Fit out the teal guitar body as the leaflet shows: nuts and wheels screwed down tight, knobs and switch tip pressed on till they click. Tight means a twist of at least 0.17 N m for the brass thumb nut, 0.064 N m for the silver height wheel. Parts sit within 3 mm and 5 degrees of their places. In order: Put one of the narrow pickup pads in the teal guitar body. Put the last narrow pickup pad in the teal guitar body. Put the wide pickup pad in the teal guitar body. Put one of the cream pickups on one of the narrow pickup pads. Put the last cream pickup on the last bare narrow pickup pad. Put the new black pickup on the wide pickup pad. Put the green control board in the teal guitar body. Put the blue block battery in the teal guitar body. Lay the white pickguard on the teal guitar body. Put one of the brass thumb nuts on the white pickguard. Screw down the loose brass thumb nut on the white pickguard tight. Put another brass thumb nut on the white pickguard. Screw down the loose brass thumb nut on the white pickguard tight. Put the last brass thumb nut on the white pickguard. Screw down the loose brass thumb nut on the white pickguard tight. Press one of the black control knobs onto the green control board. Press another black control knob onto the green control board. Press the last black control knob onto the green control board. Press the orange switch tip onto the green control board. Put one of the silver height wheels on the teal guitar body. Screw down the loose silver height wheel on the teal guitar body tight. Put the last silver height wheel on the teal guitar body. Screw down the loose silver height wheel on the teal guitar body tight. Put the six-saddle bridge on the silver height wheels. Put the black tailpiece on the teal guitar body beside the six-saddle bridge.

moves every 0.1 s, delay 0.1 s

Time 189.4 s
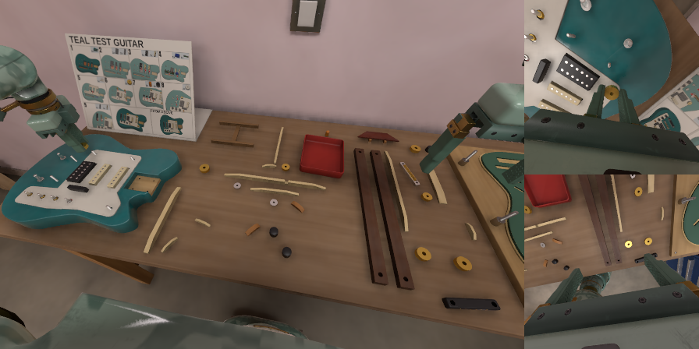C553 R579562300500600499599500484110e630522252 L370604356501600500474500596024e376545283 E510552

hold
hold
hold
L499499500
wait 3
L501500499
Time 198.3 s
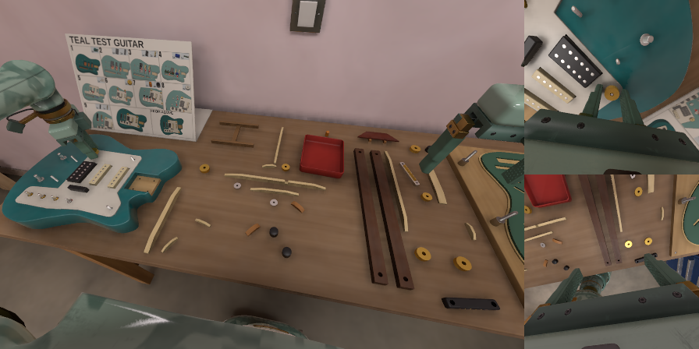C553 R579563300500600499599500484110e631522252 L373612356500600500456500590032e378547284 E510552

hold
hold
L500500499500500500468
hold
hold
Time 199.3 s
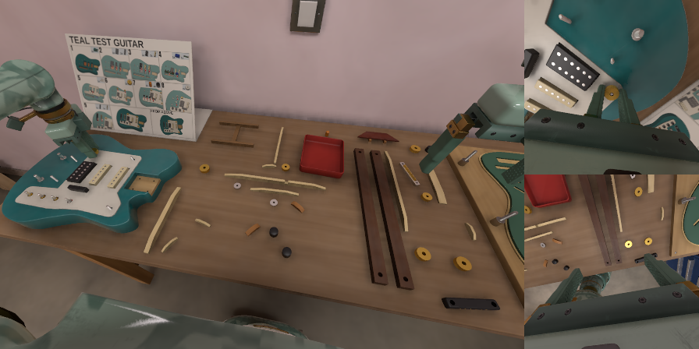C553 R579563300500600499599500484110e631522252 L373612356500600500478500598024e378548284 E510552

L500500500500557500500
L500500500500557500500
L500500500500557500500
L500500500500557500500
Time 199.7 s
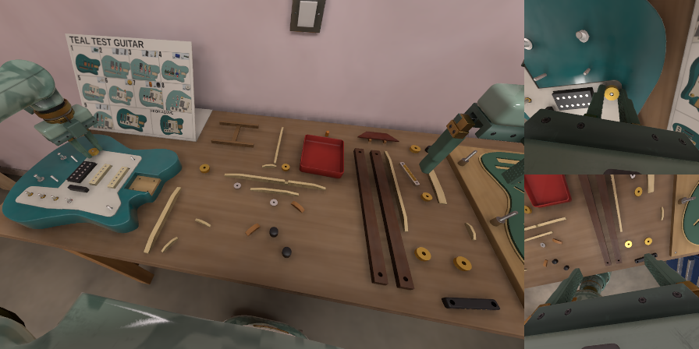C553 R579563300500600499599500484110e631522252 L373612356500600500558500582024e378549284 E510552

L500500500501557500500e499500500
L500500500501557500500
L500500500500558500500
L500500500500558500500
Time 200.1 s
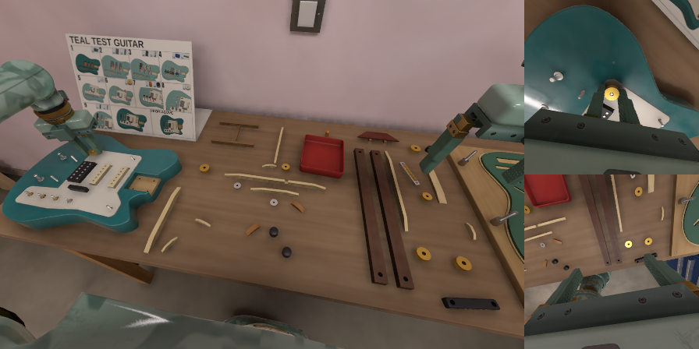C552 R579563300500600499599500484110e630522252 L373612356500600500599500511024e378550284 E510552

L500500500500557500500
L500500500500557500500
L500500500500556500500
L501500500500557500500
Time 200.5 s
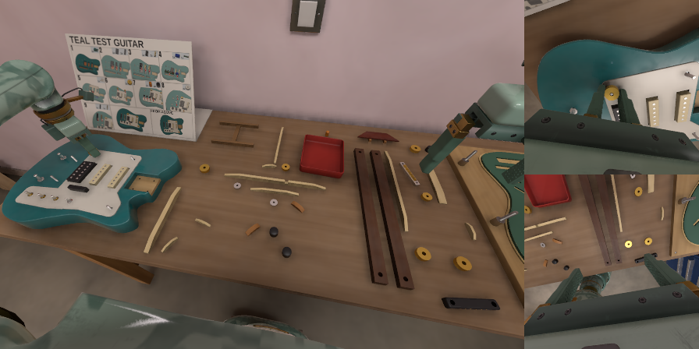C553 R579562300500600499599500484110e631522252 L373612356501600500574500432024e378551284 E510552

L501500500500557500500
L501499500501557500500e499500499
L501499500501558500500
L501499500500557500500
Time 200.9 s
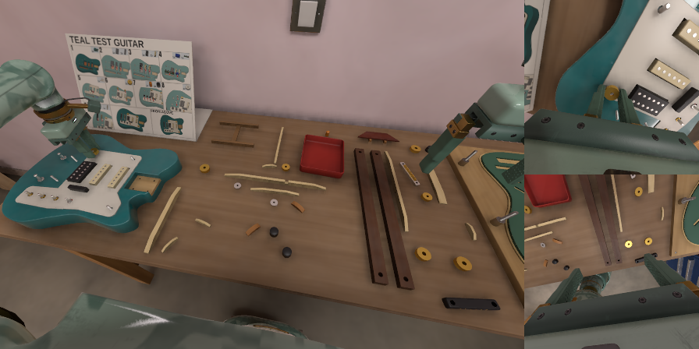C553 R579562300500600499599500484110e631522252 L373612356500600500499500400024e379552284 E510552

L501499500500557500500
L501499500501557500500
L501499500501557500500
L501499500500557500500
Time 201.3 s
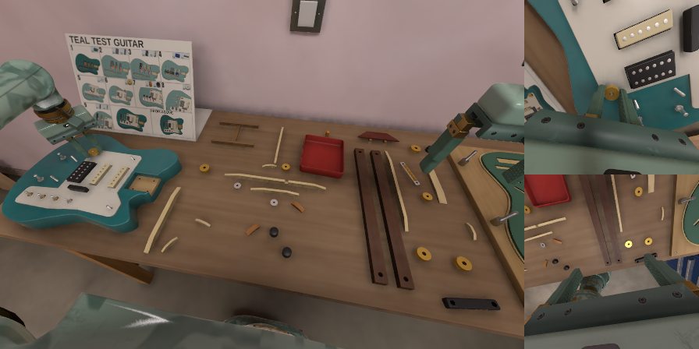C553 R579562300500600499599500484110e631522252 L373612356500600500424500435024e379554284 E510552

L501499500500557500500
L501499500500557500500
L500499499500545500500e499499499
L500499499500522500500
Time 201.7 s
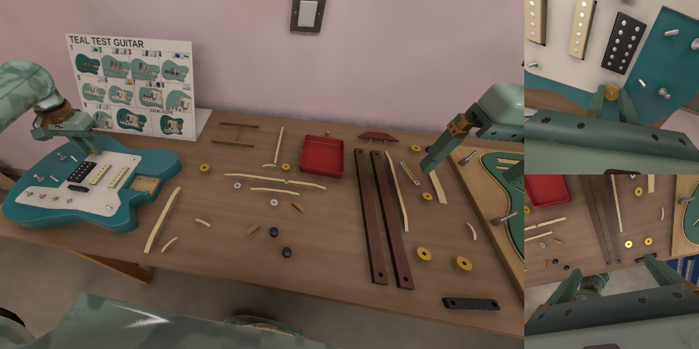C553 R579562300500600499599500484110e631522252 L373612356500600500401500514024e379555284 E510552

hold
hold
L500499500500500500514
L500499500500500500508
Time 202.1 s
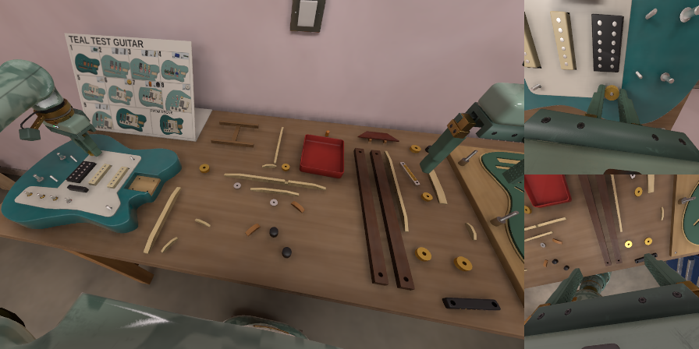C553 R579562300500600499599500484110e631522252 L373612356500600500406500533024e379555284 E510552

hold
L500500499
L500500499500496500500
L500500499500476500500
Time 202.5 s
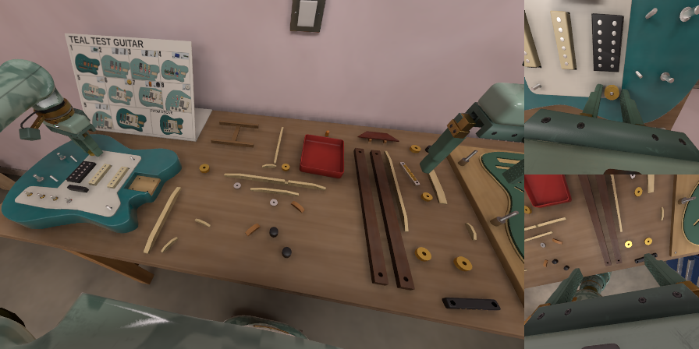C553 R579562300500600499599500484110e630522252 L373611356500600500406500533032e379555284 E510552

L500500500500455500500
L500500500500445500500
L500499500500444500500
L500499499500443500500
